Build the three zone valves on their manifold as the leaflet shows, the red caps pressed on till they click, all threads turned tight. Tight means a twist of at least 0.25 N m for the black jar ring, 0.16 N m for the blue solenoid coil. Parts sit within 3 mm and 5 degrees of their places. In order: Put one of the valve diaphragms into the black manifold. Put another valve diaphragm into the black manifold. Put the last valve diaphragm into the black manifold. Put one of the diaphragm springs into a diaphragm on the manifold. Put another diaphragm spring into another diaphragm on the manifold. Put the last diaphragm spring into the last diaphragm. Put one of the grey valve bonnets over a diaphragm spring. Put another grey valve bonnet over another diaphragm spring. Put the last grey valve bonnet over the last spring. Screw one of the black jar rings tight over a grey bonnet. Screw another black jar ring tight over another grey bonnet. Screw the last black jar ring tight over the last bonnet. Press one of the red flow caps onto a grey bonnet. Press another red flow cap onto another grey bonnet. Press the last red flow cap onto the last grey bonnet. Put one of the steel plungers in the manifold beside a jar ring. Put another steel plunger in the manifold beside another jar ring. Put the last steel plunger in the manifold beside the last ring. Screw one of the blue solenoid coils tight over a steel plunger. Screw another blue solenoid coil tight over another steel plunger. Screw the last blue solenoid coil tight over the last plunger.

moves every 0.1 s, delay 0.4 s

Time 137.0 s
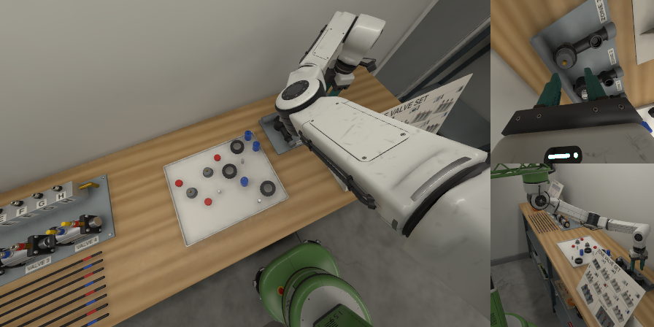C568 R578631374500600501514501401046e529571310 E472568

R451501470e465509463
R451500469e468507461
R451500469e470506460
R451500470e472504460
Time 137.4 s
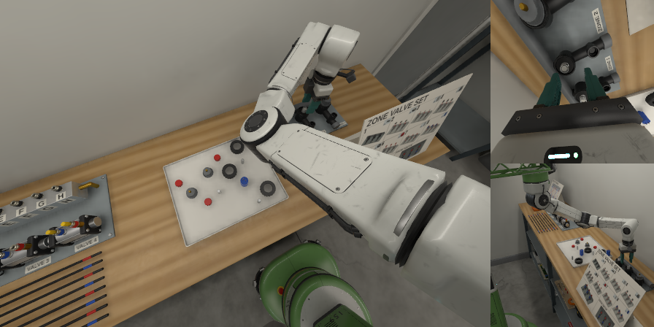C568 R558631361500600501514501401046e510577297 E472568

R451501470e474502459
R451500470e476500459
R452500470e479499459
R452500470e481498459
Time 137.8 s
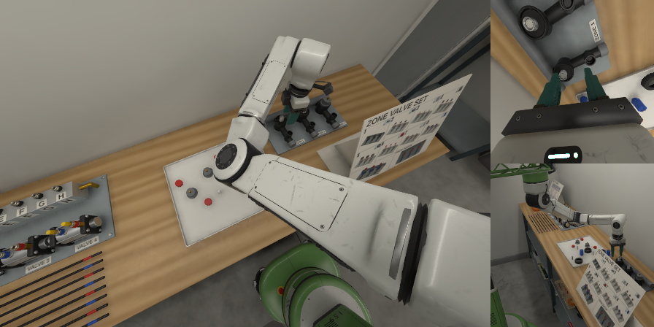C568 R538631349500600501514501401046e496580280 E472568

R451500470e484496459
R451500470e486495460
R452500470e488494462
R452500470e489493463
